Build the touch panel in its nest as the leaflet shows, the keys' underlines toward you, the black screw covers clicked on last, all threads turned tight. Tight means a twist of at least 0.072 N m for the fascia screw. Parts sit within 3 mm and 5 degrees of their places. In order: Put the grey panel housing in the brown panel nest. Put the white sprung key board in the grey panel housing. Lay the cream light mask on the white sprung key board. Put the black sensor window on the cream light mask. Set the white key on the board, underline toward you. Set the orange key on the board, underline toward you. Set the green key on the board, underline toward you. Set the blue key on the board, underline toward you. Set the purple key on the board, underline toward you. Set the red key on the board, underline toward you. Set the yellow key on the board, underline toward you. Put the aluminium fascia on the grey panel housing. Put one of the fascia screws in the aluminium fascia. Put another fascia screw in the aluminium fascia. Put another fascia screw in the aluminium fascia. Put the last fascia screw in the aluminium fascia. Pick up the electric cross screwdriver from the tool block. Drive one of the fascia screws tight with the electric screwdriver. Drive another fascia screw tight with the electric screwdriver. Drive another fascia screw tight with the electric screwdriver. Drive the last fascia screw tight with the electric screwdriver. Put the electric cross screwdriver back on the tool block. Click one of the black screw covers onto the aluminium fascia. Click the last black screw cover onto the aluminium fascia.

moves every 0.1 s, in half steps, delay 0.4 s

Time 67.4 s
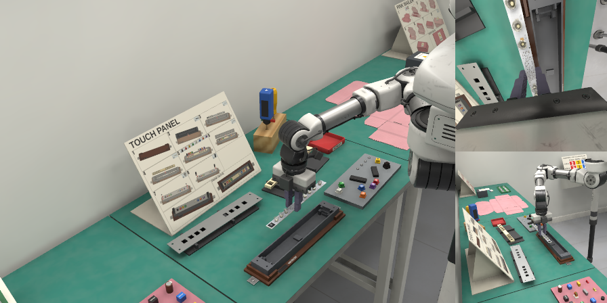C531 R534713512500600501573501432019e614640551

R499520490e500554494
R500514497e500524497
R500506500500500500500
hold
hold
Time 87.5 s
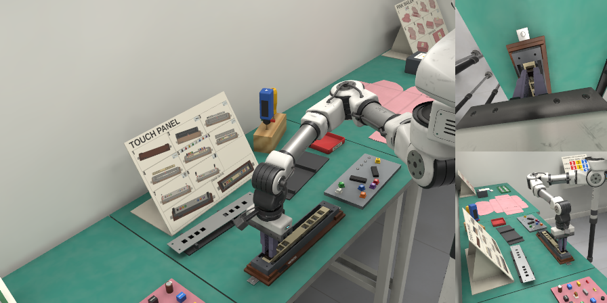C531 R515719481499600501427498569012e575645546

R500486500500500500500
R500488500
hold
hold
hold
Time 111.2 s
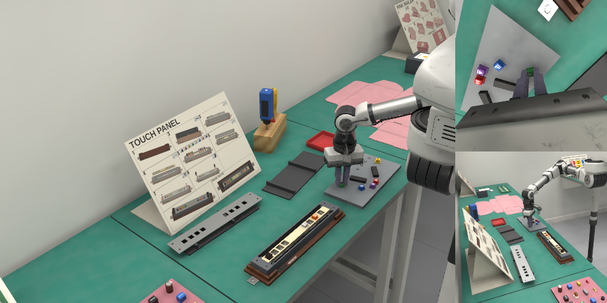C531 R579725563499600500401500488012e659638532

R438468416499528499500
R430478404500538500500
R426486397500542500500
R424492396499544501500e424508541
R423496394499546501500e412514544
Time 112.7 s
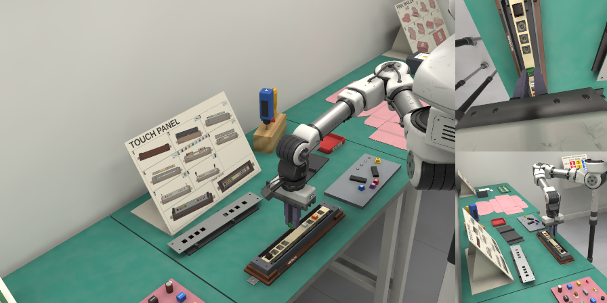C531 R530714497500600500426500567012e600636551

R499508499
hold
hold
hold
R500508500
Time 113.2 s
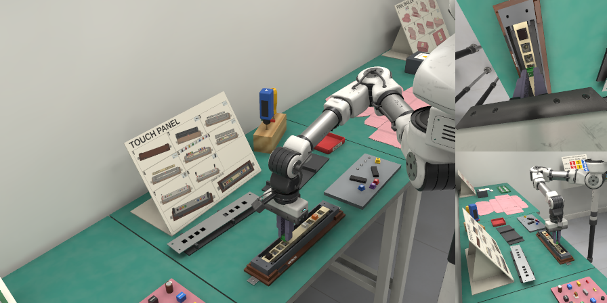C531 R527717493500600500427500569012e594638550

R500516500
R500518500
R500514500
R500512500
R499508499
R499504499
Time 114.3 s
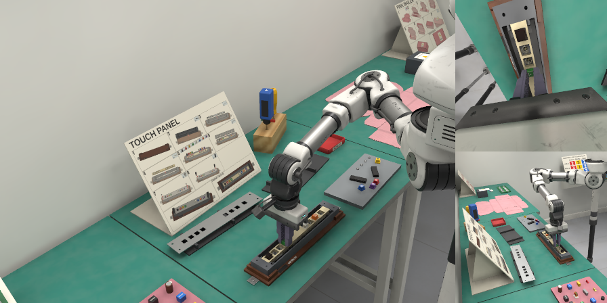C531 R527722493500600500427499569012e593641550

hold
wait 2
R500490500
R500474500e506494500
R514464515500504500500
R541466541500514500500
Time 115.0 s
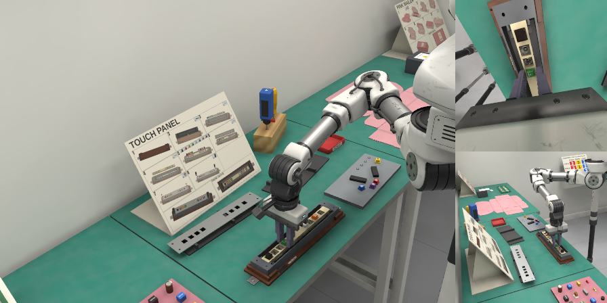C531 R527722493500600500427499569021e593641550

R566474564500534500500
R582484579500558500500
R588494588500576500500
R589500589499584499500
R590502588499586499500
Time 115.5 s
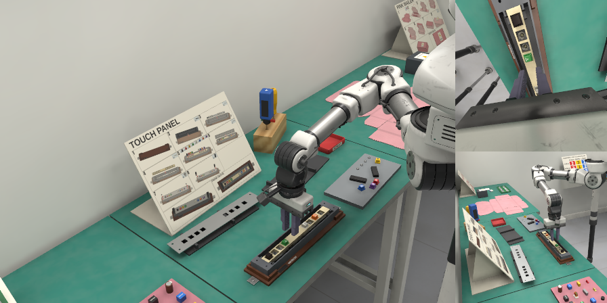C531 R535714501499600500437499578021e608636551

R590504588501588499500e626500445
R589506589501588499500
R589506589500588500500
R589504589499586499500
R588504588500582497500
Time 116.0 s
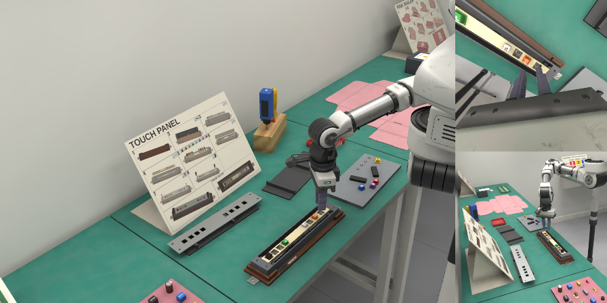C531 R560714525499600500510500600021e646634540

R582504582501566499500
R571504570501544499500
R555504553501524499500
R537502537
R520500522500502500500
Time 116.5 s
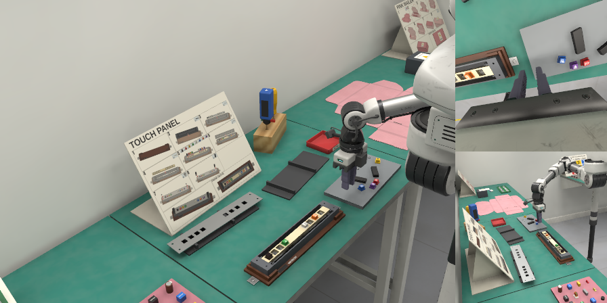C531 R584715549500600500576500565021e668633524

R508500509
hold
hold
hold
R500518500
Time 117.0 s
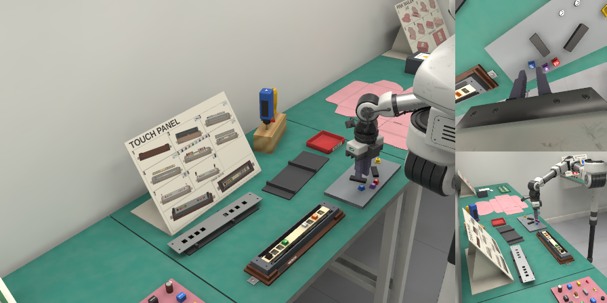C531 R593715558500600500583500555021e671633520

R500536500500502500500
R499542501
R499540499e496530507
R499528499
R500516500
hold
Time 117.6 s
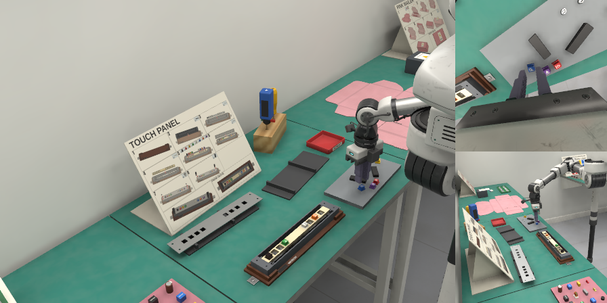C531 R593722558500600500584500555021e671636521

R500502500
hold
hold
R500500500500502500479
hold
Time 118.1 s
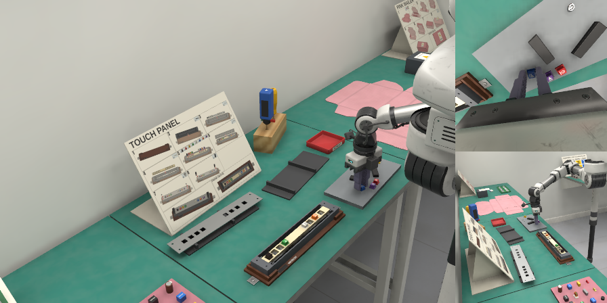C531 R593726558500600500584500555021e671639521

hold
hold
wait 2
R500490500
R500472500
R492460491500492500500
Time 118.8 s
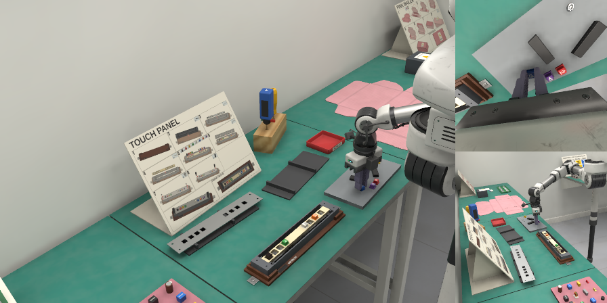C531 R593726558500600500584500554012e671640521

R474458475500480500500
R456462459500462500500
R445470447500440500500
R440476441500424500500
R437482438500418500500
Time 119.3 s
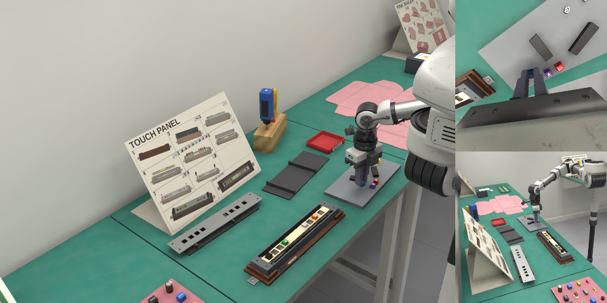C531 R592720556500600500582500558012e670635521

R433488437500416500500
R433492437500414500500
R433496437499414501500
R433498437499416501500e433510546
R433500437500416500500e426512547
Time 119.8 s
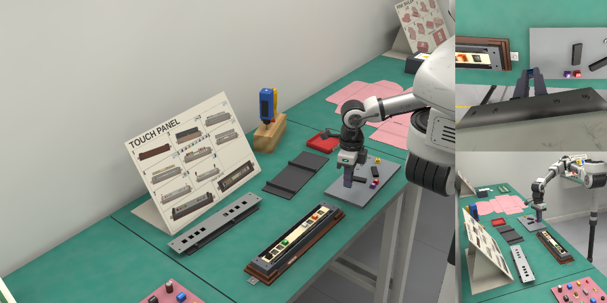C531 R576713541500600501531499595012e660631530

R434504436500418500500
R440510441499432501500
R451512453499454501500
R463514466500476500500
R477516478500490500500
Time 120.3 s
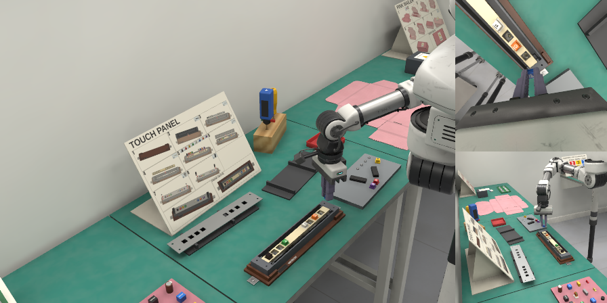C531 R557712524500600501452499588012e640632543

R488516487
R495512494
R499508499
hold
hold
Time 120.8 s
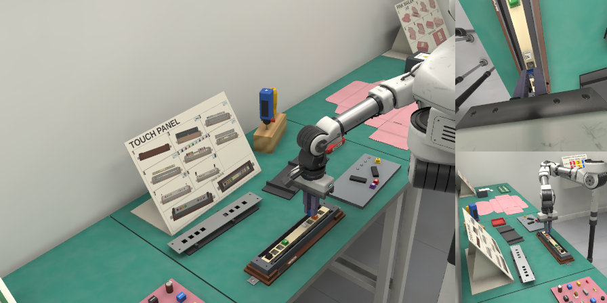C531 R546716514500600500427500569012e627636548

hold
R499508499
R499516499500498500500
R499518499
R500514500
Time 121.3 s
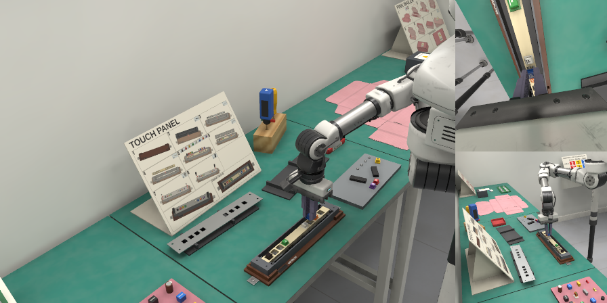C531 R546717513500600500428500569012e626636548

R500510500
R500510500
hold
hold
R500504500
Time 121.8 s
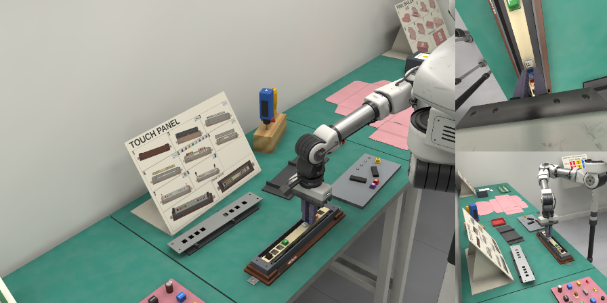C531 R546720513499600500427499568012e625638548

R500496500
R500492500
R501488501
hold
R500498500
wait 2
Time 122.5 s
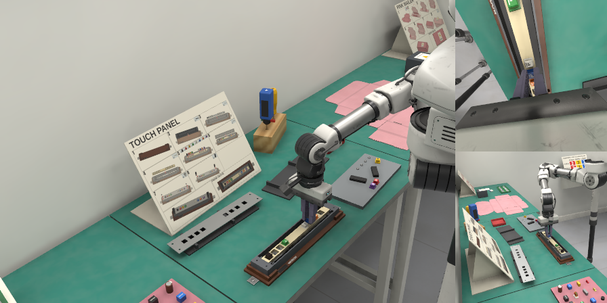C531 R546719513499600500427499568012e626637548

hold
R500502500500502500500
R500506500
R500510500
R500512500
R500510500
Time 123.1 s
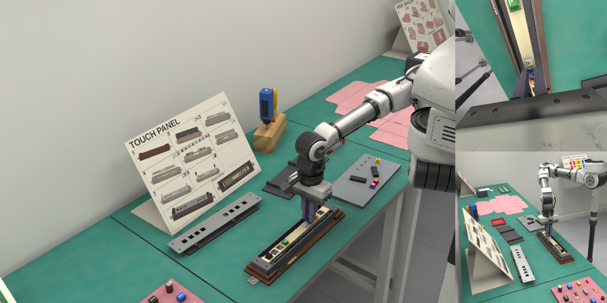C531 R546719513500600500427499568012e626637548

R499508499
R499508499
hold
hold
R499502499499500501510
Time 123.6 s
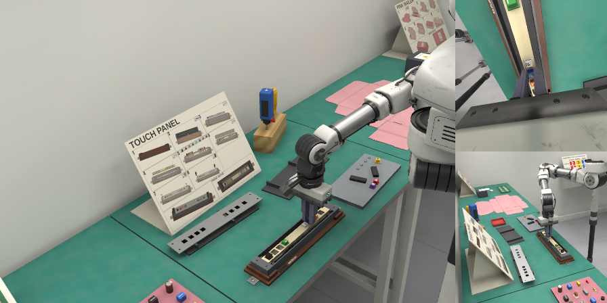C531 R546721513500600500428499569012e625638548

R499502499499500501508
hold
hold
hold
hold
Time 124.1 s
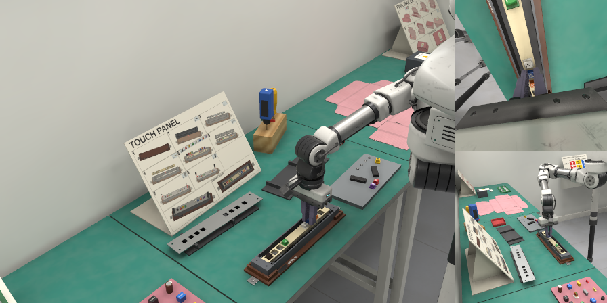C531 R546722513500600500428499569012e625638548

R501496499
R500482500
R504468504500502500500
R526466522501510499500
R551472543503522497500
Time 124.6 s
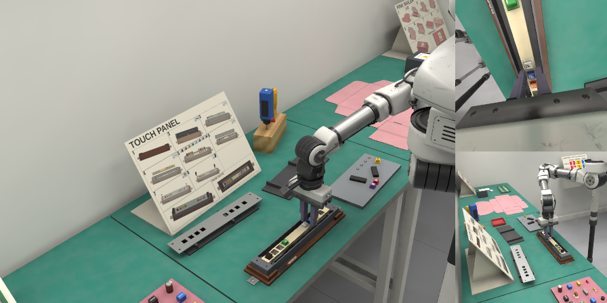C531 R546722513499600500428499569020e625639548

R571480562503546494500e588480465
R584488572505568490500e589482461
R589496575505580490500
R592502575503584489500
R592504575502584487500
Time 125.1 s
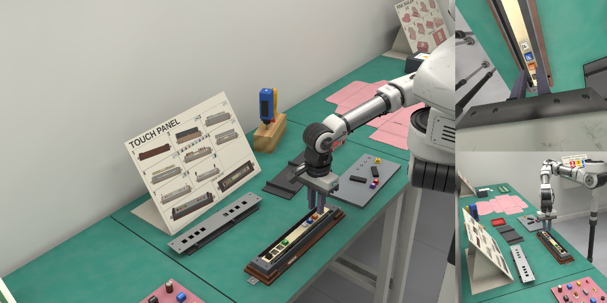C531 R556714522502600502442500582020e639632543

R592504575500584486500
R591506574498584486500
R588504571498580489500
R579504564497560491500e534504471
R566504553497536494500
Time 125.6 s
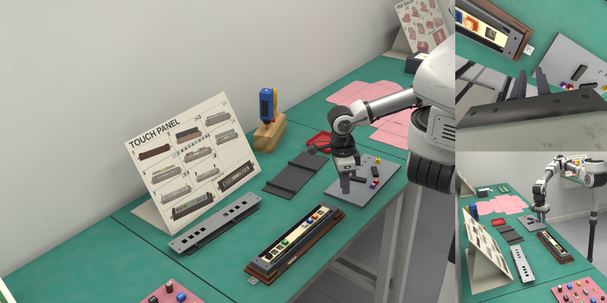C531 R581714542513599498517500599020e658628531

R545502537499518499500
R528502524
R512502513
R504500504
hold
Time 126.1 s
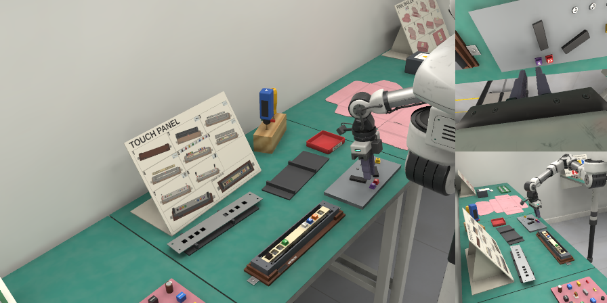C531 R600715557515598487561501579020e666629524

hold
R501502499500464500500
R503506497500430500500
R503506497501416499500
R501504499500412500500
R501506501500410500500
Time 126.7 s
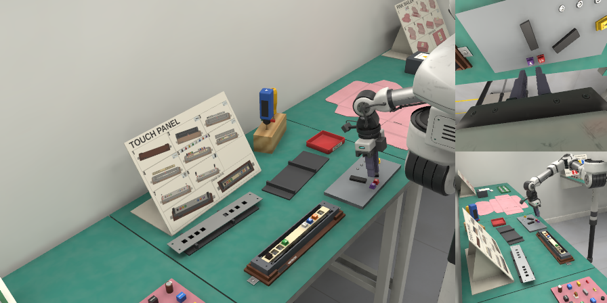C531 R602715559516598488559500581020e667628523

R501506501500410500500
R500506500500410500500
R499506501500412500500
R499510501500422500500e516500482
R499516499500436500500
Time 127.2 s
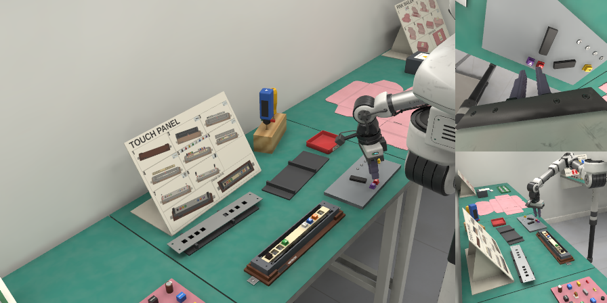C531 R603717559520598502489500599020e667626522

R499528499499462501500
R500536500
R500530500
R500518500
R499508499
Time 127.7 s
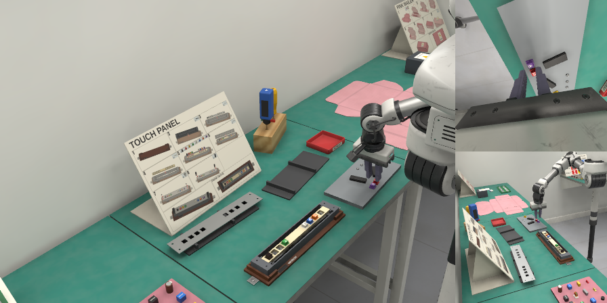C531 R603720559513598516421500562020e671626518

hold
R500500500
hold
R500500500500500500480
R500500500
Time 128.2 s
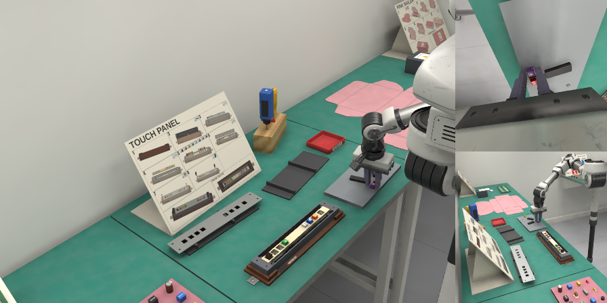C531 R603726559512598516420500561020e671629519

hold
hold
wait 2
R500498500
R500482500
R496466496
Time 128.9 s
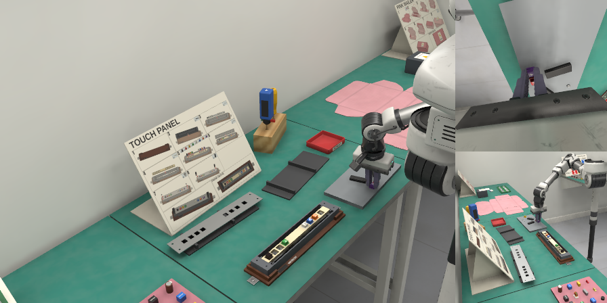C531 R603726559512598516420500561012e671629519

R472460479500502500500
R445462459
R421468442500504500500
R409474432500508500500e444502555
R403480426500508500500
R399486422500508500500
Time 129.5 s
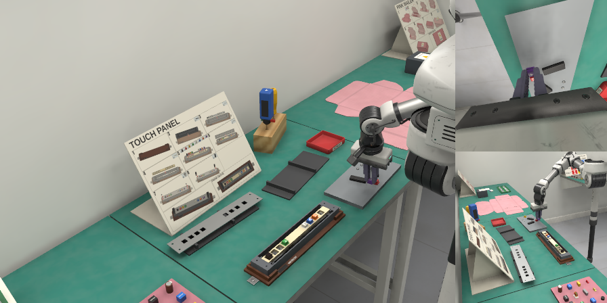C531 R596718554512598516421500561012e668624521

R401492426500508500500
R408498430499506501500
R425504444499504501500
R445510459
R466516472500502500500
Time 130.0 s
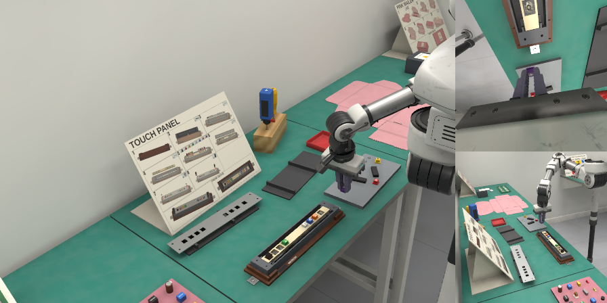C531 R570713535513598516426500567012e646625538

R479516484
R490514493
R494512497
hold
hold
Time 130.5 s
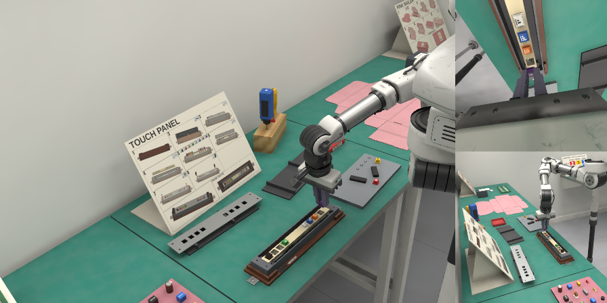C531 R556715524514598515427500569012e628630547

hold
R501508501
R501516501
R501518501
R500514500
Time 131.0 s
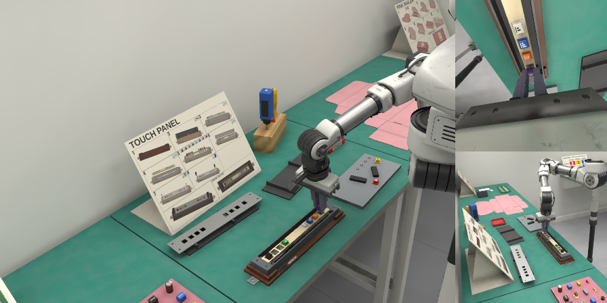C531 R555717524513598515427499569012e627631547

R500510500e501514501
R500508500
R500506500
R500502500
hold
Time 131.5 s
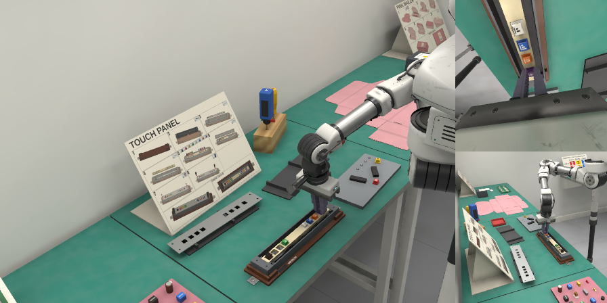C531 R556721524513598515427500569012e626633548

hold
R500502500500500500510
R500502500500500500509
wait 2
R500490500
R500472500
R515464513500508500500
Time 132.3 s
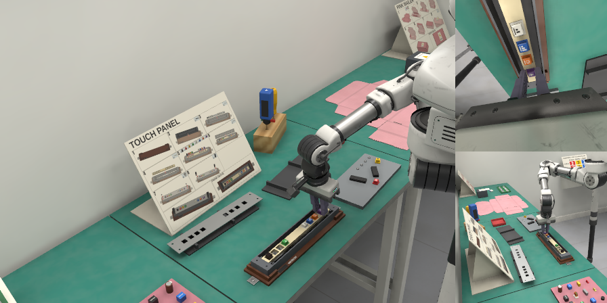C531 R556722524513598515427500569022e626634548

R544468535500520500500
R570476558500542500500
R587486569500568500500
R595494575499586499500
R598502578499594499500e587504449
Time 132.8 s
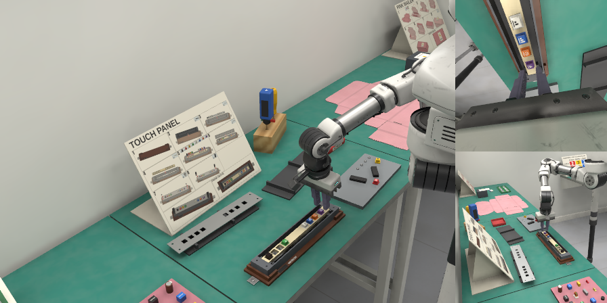C531 R558716526514598514430499572021e629631547

R598506578500594500500e578510449
R596506577500594500500e568508450
R591506574501582499500e551506458
R581506566501562499500
R565506552501540499500
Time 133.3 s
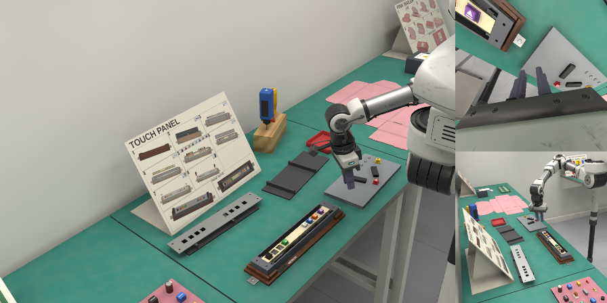C531 R586714548519598499504500600021e658628531

R544504535500518500500
R523502522
R508500509
R501500501
R500500500501500499500
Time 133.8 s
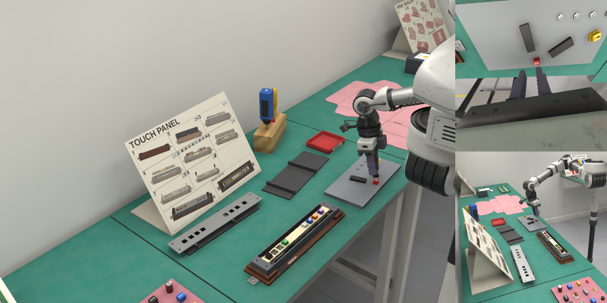C531 R605715563516598489553500585021e668630523

hold
hold
R500518500
R500536497500502500500
R499542499
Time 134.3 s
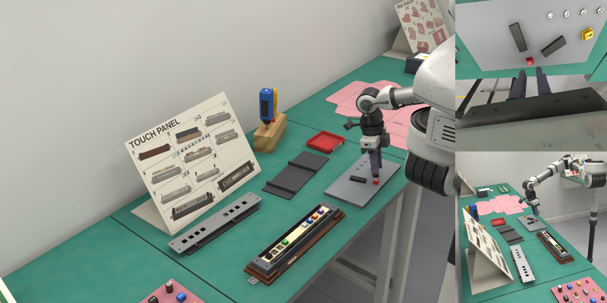C531 R607715564517598490553500585021e668630523

R500538500
R500528500
R500516500
R500506500
R500502500
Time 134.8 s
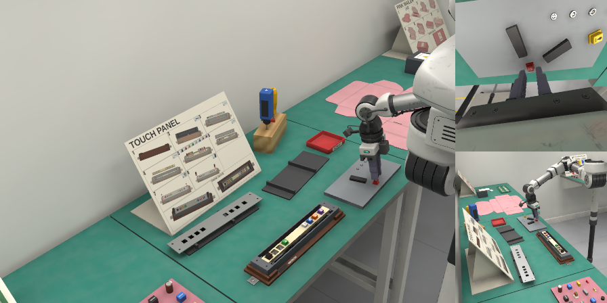C531 R607723564517598490553500585021e667634524

hold
hold
R500500500500500500479
hold
hold
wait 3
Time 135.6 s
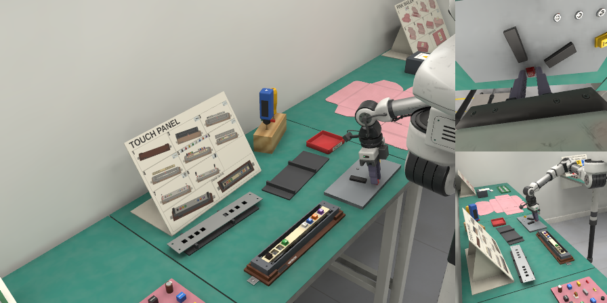C531 R607726564517598490553500585021e667635525

R500490500
R500470500
R484454485500498500500
R456450459500492500500
R430458434499480499500e478482518
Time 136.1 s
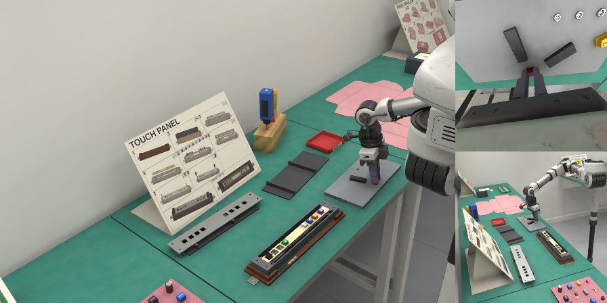C531 R607725564517598490553500585012e667635524

R415470421499466499500
R409480415499456501500
R407490415499450501500
R405494413499448501500
R405496413500448500500
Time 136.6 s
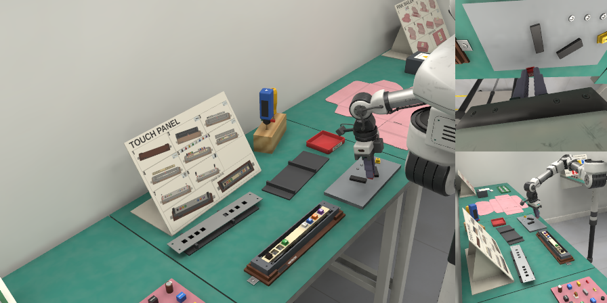C531 R595714554518598492544499590012e663629527

R405496413500448500500
R405498413499448501500
R405498413499448501500e370520545
R404496412499448501500
R404498412499448501500
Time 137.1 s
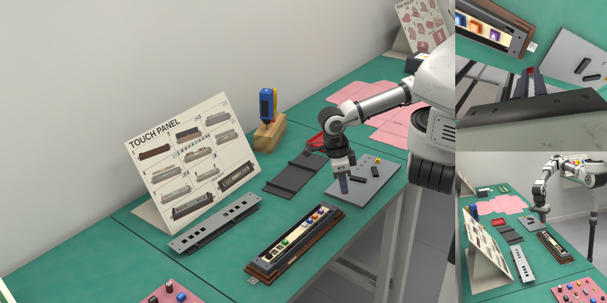C531 R572712533520598500502499600012e646628539

R405498413500448500500
R405500416500454500500
R409506418499462501500
R423510429499472501500
R441514446499484501500
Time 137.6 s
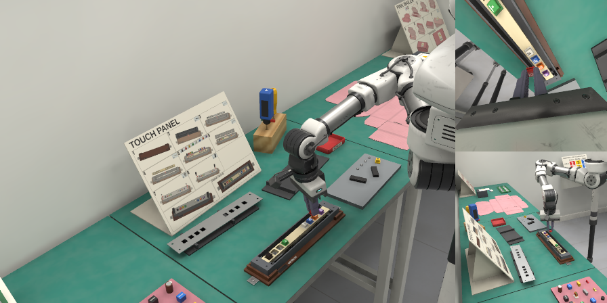C531 R543711507517598510450500586012e600631550

R459516462499492501500
R474518475
R485516487
R493514496
R499508499
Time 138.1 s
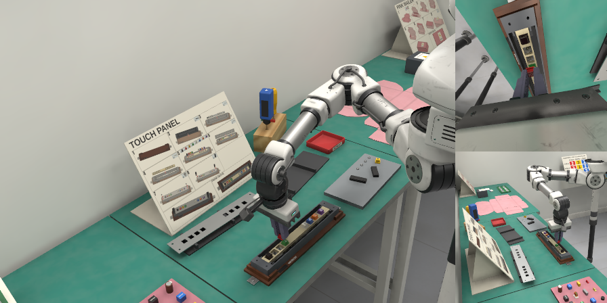C531 R522713488514598514428500570012e571635545

R500504500
hold
R500500500
hold
R500504500
